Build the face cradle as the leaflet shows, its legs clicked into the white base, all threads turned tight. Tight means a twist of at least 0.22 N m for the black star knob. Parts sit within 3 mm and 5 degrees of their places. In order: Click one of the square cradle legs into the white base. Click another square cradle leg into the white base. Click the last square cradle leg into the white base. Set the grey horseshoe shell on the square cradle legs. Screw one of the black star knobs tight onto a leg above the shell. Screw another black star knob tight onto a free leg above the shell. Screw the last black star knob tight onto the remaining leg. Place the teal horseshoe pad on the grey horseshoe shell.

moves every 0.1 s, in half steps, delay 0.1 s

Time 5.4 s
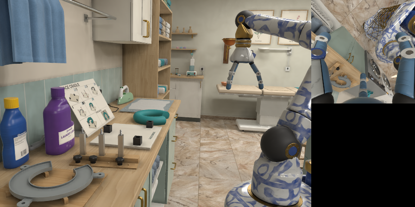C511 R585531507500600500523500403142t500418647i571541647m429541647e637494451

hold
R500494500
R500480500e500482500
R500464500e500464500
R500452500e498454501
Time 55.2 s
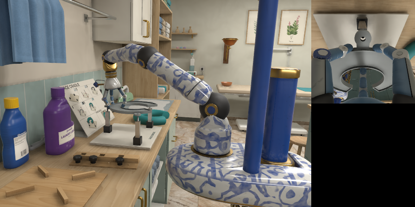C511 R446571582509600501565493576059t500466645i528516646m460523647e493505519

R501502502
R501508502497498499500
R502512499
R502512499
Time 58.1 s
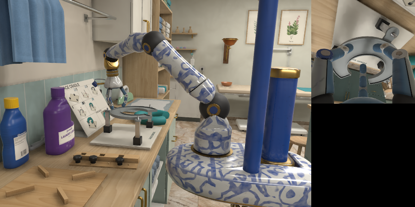C511 R450568564506600502520496598052t500469647i527516647m466520647e498491506

R525500388495414503500t500504499i497498499m503499499
R525500388496414500500t500509498i491495497m506497498
R524500386496414500500t500501500i499500500m503498500
R522504387496412500500t500503499i496498499m506496499
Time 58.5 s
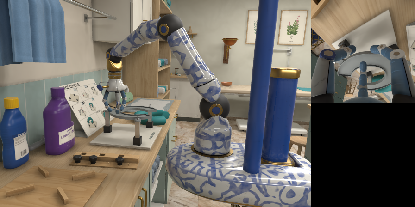C511 R455568543502600503465498594041t500474646i523513646m472516646e513477493

R523514389494412501500t500496501i503502502m501499501
R522524392496412500500
R522538394497410499500
R520548400497410499500i502501500
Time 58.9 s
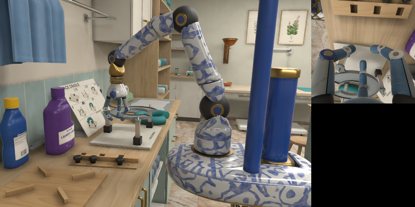C511 R460572517500600501411499546039t500472646i523514647m476514646e525470488

R519558405497414499500
R519564410497416499500
R517562415500420500500
R515554423500430500500
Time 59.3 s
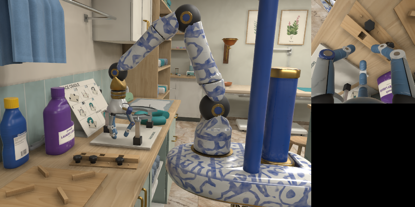C511 R465585497500600500401500484041t500472647i525514646m475514647e527470485

R512540443498448501500
R508526466497468499500
R503512485497484499500
hold
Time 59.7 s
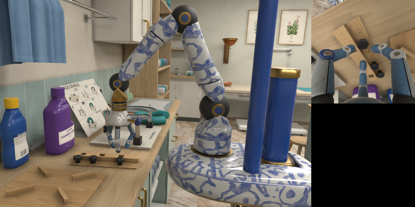C511 R467592487500600500412500453041t500472647i525515646m475514647e524471483

hold
hold
hold
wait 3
R500508500500502500500
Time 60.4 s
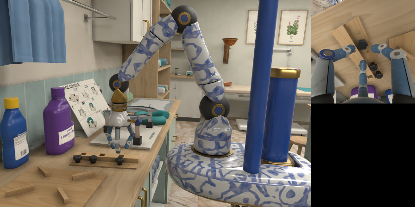C511 R467592486500600500413500451041t500472647i525515646m475514647e524471483

R500516500500506500500
R500528500500510500500
R501536497500510500500
R501538497500506500500
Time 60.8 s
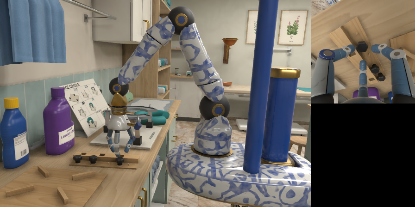C511 R467597486500600500410500456041t500472647i525515646m475514647e521472483

R501534497t500503500i498499500m502499500
R500526500501502502500t500505500i496497500m504498500
R500518500t500505500m504498500
R500510500500500500500t500505500i496498500m504498500
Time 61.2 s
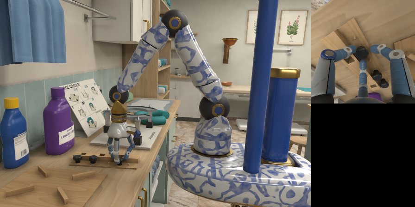C511 R467603486500600500409500458035t500475647i523513647m478513647e516475482

R500504500t500505500i496498500m504497500
Rt500501500i496498500m500499500
Rt500501499i499499499m501499499
Rt500507497i492495496m509495496
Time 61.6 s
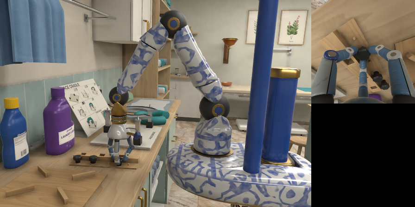C511 R467604486500600500409500458030t500478647i520512647m479512647e515475482

Rt500514494i486492492m517491492
Rt500513495i486492493m516491493
R500498500m514491493
R500488500t500511495
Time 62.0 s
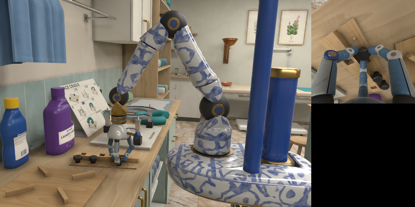C511 R467604486500600500409500458027t500479646i519511646m481512646e515475482

R501474502
R501452502
R500434504
R496428518500492500500t500512495i486492493m515490492
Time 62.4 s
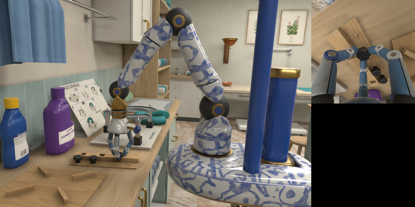C511 R467597486500600500409500457027t500479646i519511646m481512646e519473482

R492430534500484500500t500513494i484491492m517489491
R483436560502472499500t500515493i482490490m519488489
R477442579502462499500t500516493i481489490m520487489
R475446587502458499500
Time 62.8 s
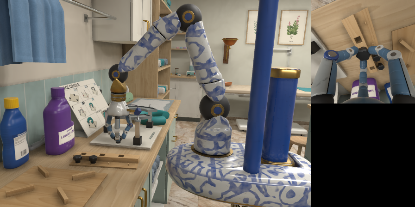C511 R464583495500600500417500444027t500480646i519511646m481512646e528469485

R476448589500456500500
R474450590500456500500
R473452592502456499500
R474460594502456499500
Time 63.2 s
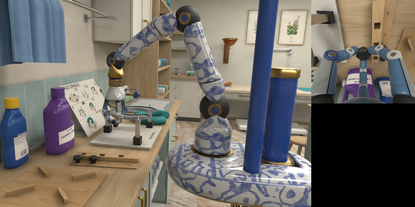C511 R458572514500600499439499421026t500480646i519511646m481511646e527470490

R473468597502456499500e467518527
R472476598502456499500
R470484599502456499500
R472492602501456502500
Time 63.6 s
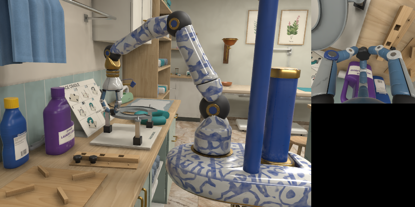C511 R452565535501600500468500405026t500480646i519511646m481511646e521474497

R472500602501458502500
R471502601501458502500
R469502602501456502500
R470502603501456502500
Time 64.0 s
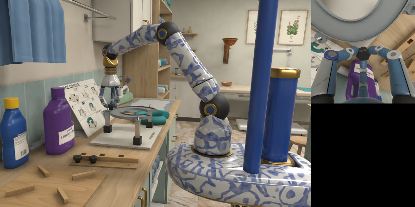C511 R446565556500600499500499400026t500480646i519511646m481511646e512482509

R472502602503458501500
R473502592503462501500
R475502580501466502500
R482502558501476502500
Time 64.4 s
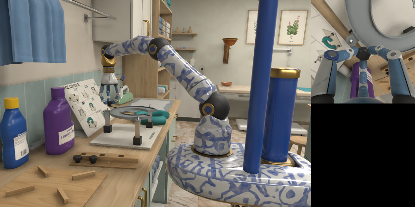C511 R440565577501600499529499404026t500480646i519511646m481511646e504496524

R489502538503486501500
R494500515503492501500
hold
R500498500
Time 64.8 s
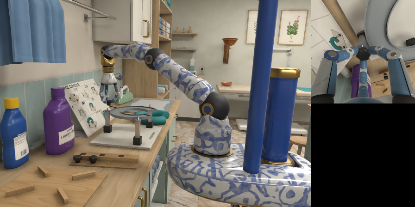C511 R438566584500600500539500408026t500480646i519511646m481511646e500507531

hold
R498500501
R495506498501500502500
R492514498500500504500
R495516498500500504500
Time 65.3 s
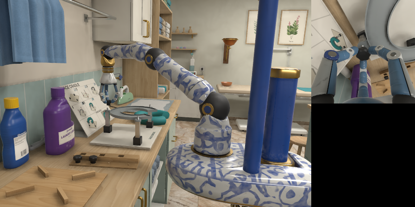C511 R438566584500600501539500408026t500480646i519511646m481511646e500507531

R498516501
R498516501
R498516501
R499514498499500498500
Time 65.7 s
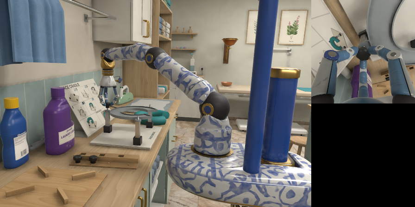C511 R436570584498600501539501408026t500480646i519511646m481511646e500506531

R501510497500508496500
R499506498498548496500
R499504498499590498500
R499504498500612500500
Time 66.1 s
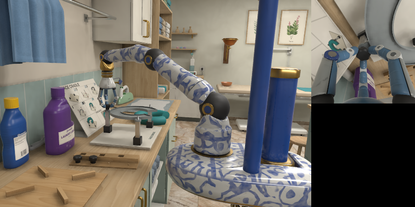C511 R437572583500600500533500406026t500480646i519510646m481511646e499508531

R499504498500616500500i480490490m518486489
R499504498498618501500
R499504498498618501500
R499504498500618500500
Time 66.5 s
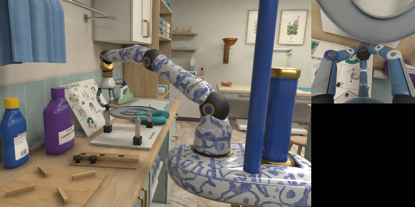C511 R437572583500600500446500416026t500479646i519510646m482511646e498508529

R499504498500618500500
R497504499498618501500
R497504499498618501500
R497504499498618501500
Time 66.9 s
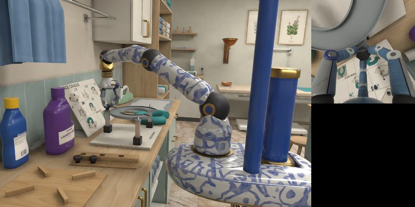C511 R437572583500600501403500475026t500479646i519510646m481511646e496508527

R497504499500618500500e488506486
R499504498500616500500
R497504499500616500500
R500504500499618503500
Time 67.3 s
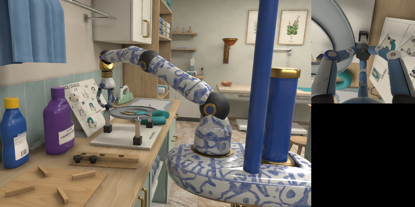C511 R437572583500600500425500566026t500479646i518511646m481511646e494509525

R500504500501618502500
R499504498500618500500
R499504498500618500500
R500504500500618500500
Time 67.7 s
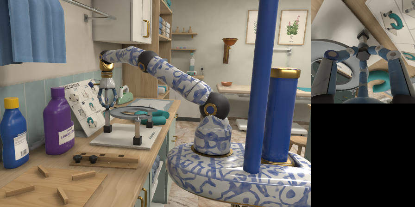C511 R437572583500600500489500599026t500480646i518511646m481511646e493510524

R499504498500618500500
R499504498500618500500
R499504498500618500500
R499504498500616500500
